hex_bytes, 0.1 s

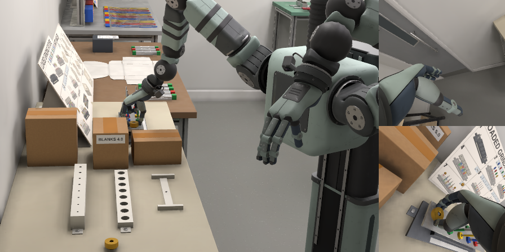R -152 654 1885, 0 100 0, -99 0 14, 20, tips 4 22 104, 20 53 104, 7 56 105, -8 36 47. L 172 387 1008, 0 100 0, 72 0 69, 81, tips 13 10 103, 18 -89 104, 3 -89 105, -11 -90 102. Base. Camera 718, 1 33 94, 100 -4 0

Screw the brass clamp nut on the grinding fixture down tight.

7FE7FC7FB7FE8038C4F1E800800800800800800800800800800800800800800800800800800000800800800800800800800800800800800800800800800
